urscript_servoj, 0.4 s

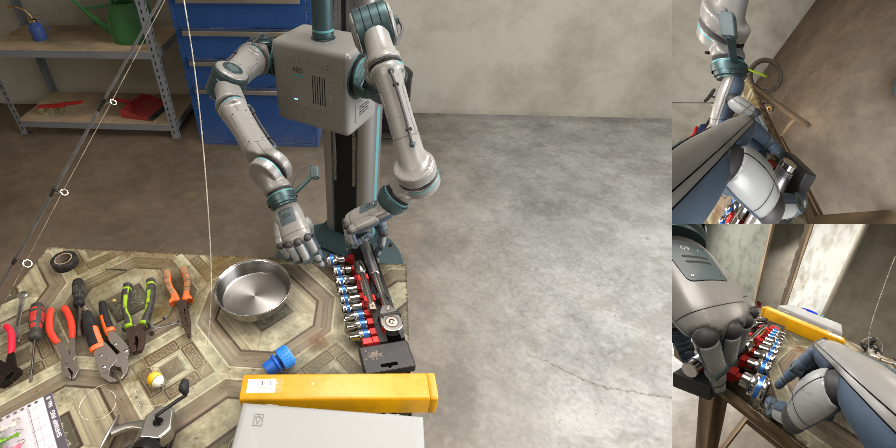R joints 99 -15 66 50 -63 -25 38, 590 320 721, -5 44 -90, 78 58 24, 1, tips 22 33 122, 21 62 123, 6 36 87, -9 32 78, -18 32 70. L joints 141 8 -37 94 85 -79 -118, 516 385 722, 16 8 -98, -39 92 1, 24, tips 16 -13 123, 16 -72 123, 7 -33 70, -8 -29 64, -17 -31 56. Torso joints 543. Camera 1175 740 1427, -65 -41 -64, -52 85 -2
servoj([1.7340, -0.2610, 1.1556, 0.8745, -1.1052, -0.4333, 0.6562]) # right
rq_move(252) # right
set_thumb([0.022, 0.033, 0.122]) # right
set_index([0.021, 0.062, 0.123]) # right
set_middle([0.006, 0.036, 0.087]) # right
set_ring([-0.009, 0.032, 0.078]) # right
set_little([-0.018, 0.032, 0.070]) # right
servoj([2.4640, 0.1449, -0.6532, 1.6445, 1.4773, -1.3834, -2.0565]) # left
rq_move(189) # left
set_thumb([0.016, -0.013, 0.123]) # left
set_index([0.016, -0.072, 0.123]) # left
set_middle([0.007, -0.033, 0.070]) # left
set_ring([-0.008, -0.029, 0.064]) # left
set_little([-0.017, -0.031, 0.056]) # left
set_torso([0.543])

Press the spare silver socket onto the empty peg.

servoj([1.6877, -0.2535, 1.2181, 0.8493, -1.0793, -0.4584, 0.5419]) # right
rq_move(251) # right
set_index([0.021, 0.061, 0.122]) # right
set_little([-0.018, 0.033, 0.070]) # right
servoj([2.4604, 0.1531, -0.6492, 1.6365, 1.4793, -1.3882, -2.0584]) # left
rq_move(230) # left
set_thumb([0.016, -0.052, 0.109]) # left
set_index([0.021, -0.032, 0.108]) # left
set_ring([-0.008, -0.029, 0.062]) # left
set_little([-0.016, -0.031, 0.057]) # left
